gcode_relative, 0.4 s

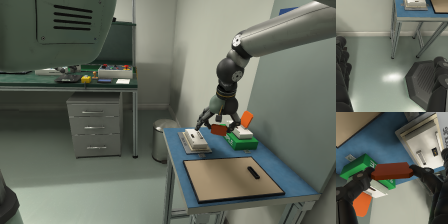R 498 -271 111, 31 5 -95, -19 98 -1, 51, tips 0 -35 144, 23 78 145, 0 33 146, -23 78 145. L 349 352 263, 46 -69 -55, -83 -56 0, 126, tips 0 76 145, 23 -74 147, 0 -74 147, -23 -74 147. Base. Camera -137 -392 425, 81 43 -40, 50 -87 7

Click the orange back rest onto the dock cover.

T1 G91 G1 X8.0 Y14.7 Z-0.2 A6.2 B8.3 C-12.2 S35.7
